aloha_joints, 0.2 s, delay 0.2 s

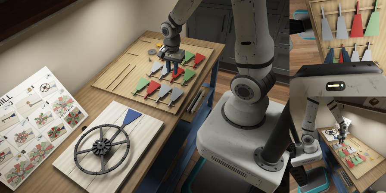R joints 8 11 133 1 35 74, 422 -46 116, 1 1 -100, 99 12 1, 26. Torso joints 512. Base. Camera -30 615 744, 51 -50 -70, -78 -61 -13
[0.135, 0.199, 2.317, 0.023, 0.617, 1.299, 0.23, 0.512, 0.000, 0.000, 0.000]

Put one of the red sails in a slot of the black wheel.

[0.409, 0.245, 2.254, 0.011, 0.637, 1.023, 0.23, 0.512, 0.000, 0.000, 0.000]
